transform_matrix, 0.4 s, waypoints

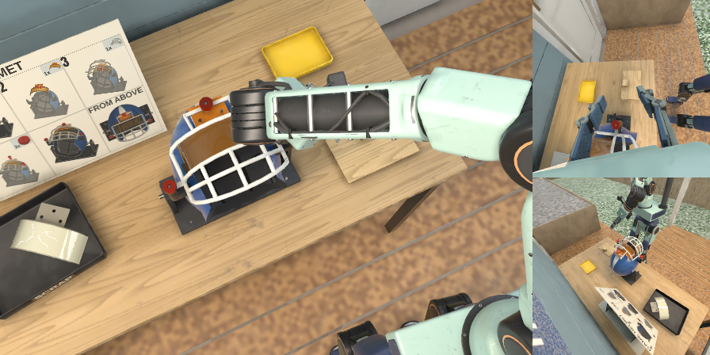R 474 143 1093, 26 -53 -81, -91 -42 -1, 69. Base. Camera 115 367 1976, 30 -9 -95, -29 -96 0
matrix: 0.330 -0.908 0.257 0.474 -0.736 -0.418 -0.533 0.143 0.592 -0.013 -0.806 1.093; gripper: 0.069
base: 0.000 0.000 0.000

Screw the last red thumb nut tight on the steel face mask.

matrix: 0.399 -0.787 0.469 0.473 -0.522 -0.616 -0.590 0.137 0.754 -0.009 -0.657 1.100
